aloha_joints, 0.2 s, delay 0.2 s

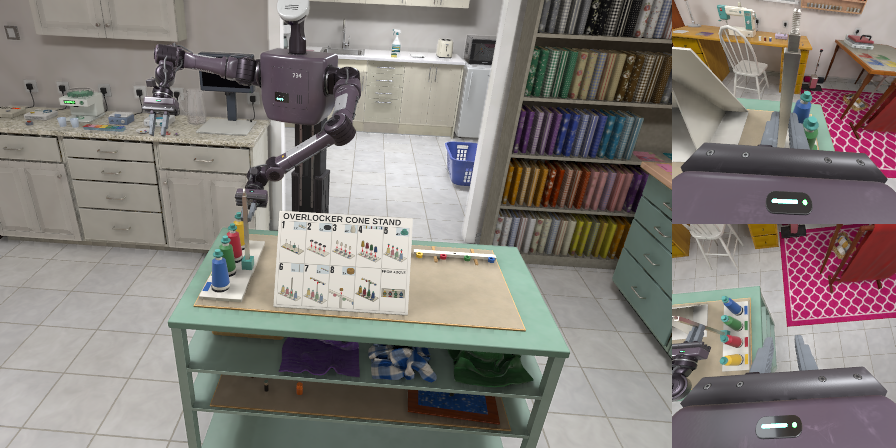R joints 112 65 -98 101 -67 -2 -68, 605 -298 1273, 56 14 -82, 26 -97 1, 30. L joints 70 16 -116 81 3 -80 -62, 632 50 1023, 91 24 -34, 26 -97 0, 13. Torso joints 901. Base. Camera 1989 817 1808, -84 -27 -46, -33 94 4
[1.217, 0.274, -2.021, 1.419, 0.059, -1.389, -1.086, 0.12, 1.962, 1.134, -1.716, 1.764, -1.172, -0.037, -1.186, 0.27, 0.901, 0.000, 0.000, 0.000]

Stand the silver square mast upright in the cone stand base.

[1.208, 0.257, -2.043, 1.387, 0.071, -1.376, -1.073, 0.00, 1.962, 1.134, -1.716, 1.763, -1.172, -0.037, -1.186, 0.27, 0.901, 0.000, 0.000, 0.000]
